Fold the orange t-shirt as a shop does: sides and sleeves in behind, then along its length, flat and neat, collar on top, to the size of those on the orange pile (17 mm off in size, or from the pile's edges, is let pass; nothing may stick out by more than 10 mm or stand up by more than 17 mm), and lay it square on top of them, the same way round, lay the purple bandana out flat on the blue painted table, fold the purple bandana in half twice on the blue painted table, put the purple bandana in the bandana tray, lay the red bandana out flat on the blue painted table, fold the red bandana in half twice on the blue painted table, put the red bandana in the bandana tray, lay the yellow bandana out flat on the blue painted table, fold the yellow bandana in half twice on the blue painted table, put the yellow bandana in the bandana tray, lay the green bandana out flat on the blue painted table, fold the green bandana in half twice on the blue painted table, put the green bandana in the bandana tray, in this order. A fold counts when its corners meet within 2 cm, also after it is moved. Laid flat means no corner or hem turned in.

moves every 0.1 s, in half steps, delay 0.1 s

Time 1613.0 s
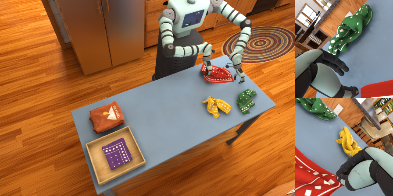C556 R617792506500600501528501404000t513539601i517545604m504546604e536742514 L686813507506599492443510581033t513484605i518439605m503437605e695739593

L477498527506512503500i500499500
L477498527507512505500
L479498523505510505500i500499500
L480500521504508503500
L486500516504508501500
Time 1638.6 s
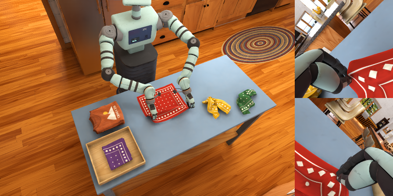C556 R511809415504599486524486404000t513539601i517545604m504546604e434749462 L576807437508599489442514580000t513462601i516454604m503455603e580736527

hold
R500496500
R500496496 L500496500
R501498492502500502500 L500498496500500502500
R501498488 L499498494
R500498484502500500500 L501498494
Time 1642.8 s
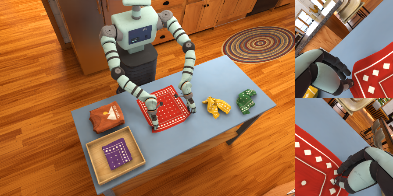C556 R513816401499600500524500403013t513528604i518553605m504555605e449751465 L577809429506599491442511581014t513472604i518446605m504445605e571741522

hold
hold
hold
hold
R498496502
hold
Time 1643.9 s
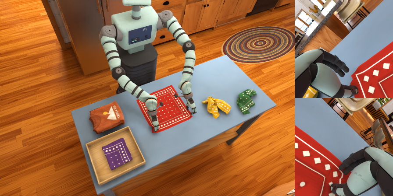C556 R514816400499600500524500403030t513518604i518561605m504561605e450751466 L577809429506599491442511581030t513482605i518439606m504439605e571741522

hold
R499492504 L499494504
R495488505 L499492506
R493484507 L501488508
R491476507 L501482510
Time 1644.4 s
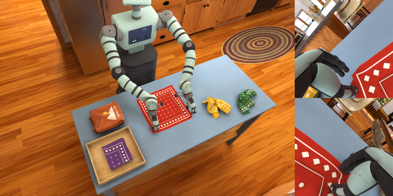C556 R514814400499600500524500403030t513518604i518561605m504561605e450751465 L577809429506599491442511581030t513482605i518439606m504439605e572740522

R489470507e482482488 L501478510
R489468509e480480488 L501478512e506482501
R489468509 L501478512e506482501
R489468509 L501478512
R489474507 L501482510
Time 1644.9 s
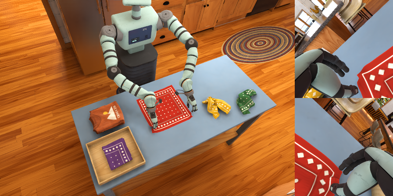C556 R511807401499600499524500403030t513518604i518561605m504561605e443746462 L578804432506599491442511581030t513482605i518439606m504439605e575736523

R495482507 L499486508
R497488504 L501490506
hold
hold
hold
R500498496498498498500t500505500i500495500m500495500
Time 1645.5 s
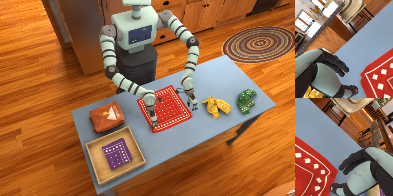C556 R510804402499600500524500403030t513518604i518561605m504561605e440744461 L578802432506599491442511581030t513482605i518439606m504439605e577734524

R499500490494498497500
R498504484487498496500
R499506476483498494500t500504500m500499500
R501508474481496494500t500501500m500499500
R501510474481496496500t500503499i500497499
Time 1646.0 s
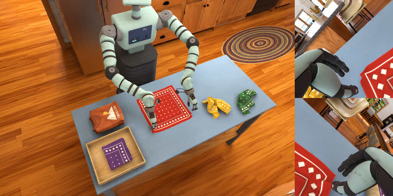C556 R510806397503600492525491404020t513523604i518556605m504556605e440746462 L578802433506599491442511581030t513482605i518439606m504439605e577734524

R500510480485498496500t500499500i500499500
R499512488489498495500i500500501
R500514496i500501501
R498516500i500501500
R498518502
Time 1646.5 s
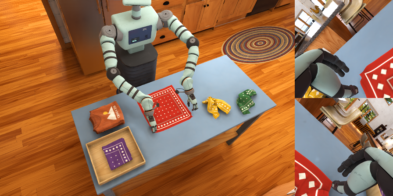C556 R511810392506598480527479406019t513524604i518555606m504556605e442750463 L578802433506599491442511581030t513482605i518439606m504439605e577734524

R499518504
R499514504
R499508504
R498502502
hold
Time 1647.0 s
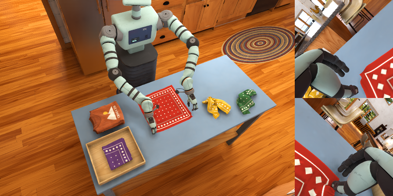C556 R511815392506598480527479406020t513523604i518556605m504556605e444752465 L578802433506599491442511581030t513482605i518439606m504439605e577734524

hold
hold
R499498504
hold
R499500504
R498500502
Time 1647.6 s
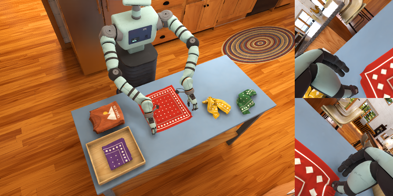C556 R511815392506598480527479406020t513523604i518556605m504556605e444753465 L578802433506599491442511581030t513482605i518439606m504439605e577734524

R498500502
hold
Rt500499501
hold
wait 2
R500502500
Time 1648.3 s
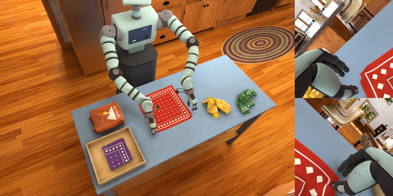C556 R511815392507598480527479406019t512524605i518556605m504556605e445753465 L578802433506599491442511581030t513482605i518439606m504439605e577734524

R500500500t500498500
R500500498
R501500496t501498500
R501498496
R501498496
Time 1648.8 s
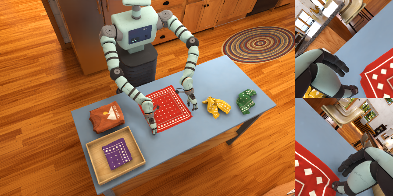C556 R511815390506598480527479406020t512523604i518556605m504556605e447753465 L578802433506599491442511581030t513482605i518439606m504439605e577734524

R501498494
R503498494
R503498496
R503498496
R503496494
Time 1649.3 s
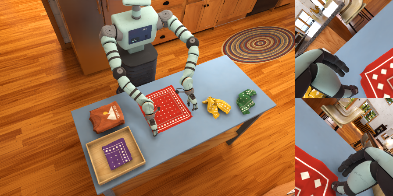C556 R513815388506598481527480406021t513522604i518556605m504556605e451753467 L578802433506599491442511581030t513482605i518439606m504439605e577734524

R501496494
R501496496t501500500
R500496498
R500496500t500501500
hold
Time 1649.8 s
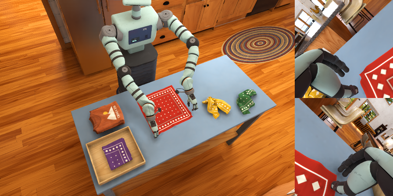C556 R514815385507598481527480406021t513522604i518556605m504556605e459753470 L578802433506599491442511581030t513482605i518439606m504439605e577734524

hold
hold
hold
R495492507t500493500i500506500m500506500
R497486506t500486500i500512500m500512500
R495480507t500485500i500514500m500514500
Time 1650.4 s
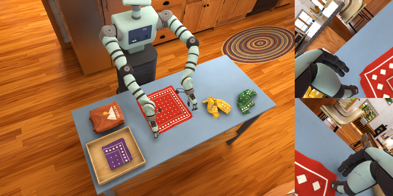C556 R514815385506598480527479406022t513522604i518557605m504556605e462753472 L578802433506599491442511581030t513482605i518439606m504439605e577734524

R495476511t500490500
R493478511
R493478511
R494480515502504500500
R494482519504506501500
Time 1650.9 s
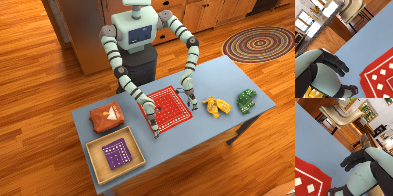C556 R514811386506598480527479406049t513508605i518570605m504570605e453750467 L578802433506599491442511581030t513482605i518439606m504439605e577734524

R495484523508508503500
R497484527512512502500
R498484529514514502500
R498484531514516502500
R498486529514516502500
